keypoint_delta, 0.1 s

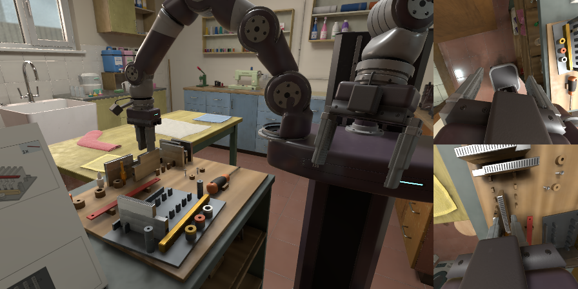R -221 257 720, 0 100 0, 89 0 -45, 24. L 207 151 333, -22 96 -19, -64 0 77, 94. Base. Camera 365, 0 33 94, 100 -1 0

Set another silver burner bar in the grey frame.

R498521501 L500500500 B500500500
